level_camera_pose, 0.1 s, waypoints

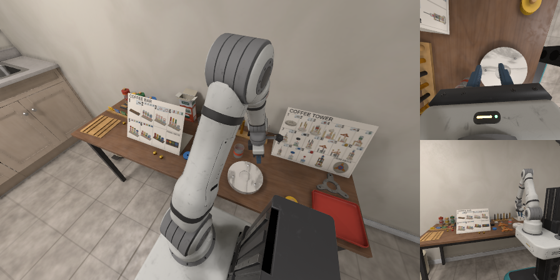R 245 611 450, 24 97 -4, -19 1 -98, 38. Base. Head -66 47. Camera 757, 0 73 68, 100 0 0
R561653362524597496481501402038 B500500500 E500500

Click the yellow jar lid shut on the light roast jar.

R574656346523597492466500406038 E504500
